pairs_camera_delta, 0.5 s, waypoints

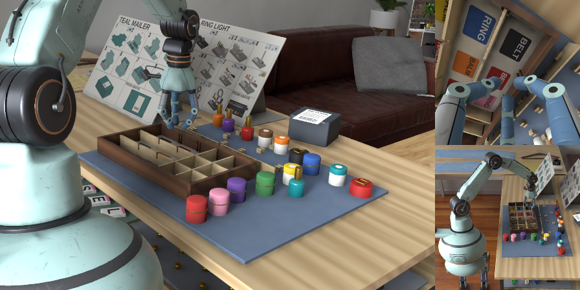R -105 -58 1348, -6 93 36, 73 -20 65, 22, tips 0 -19 146, 16 9 146, -17 10 147. Base. Camera 518, 6 -93 -36

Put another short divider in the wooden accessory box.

position x=+9 y=-21 z=+89 rotation rx=+0.2 ry=+0.0 rz=+0.0 grip=+1 thumb thumb_x=+0 thumb_y=+0 thumb_z=+0 index index_x=+0 index_y=+0 index_z=+0 middle middle_x=-1 middle_y=+0 middle_z=+0 | base forward=+0 left=+0 turn_left=+0.0
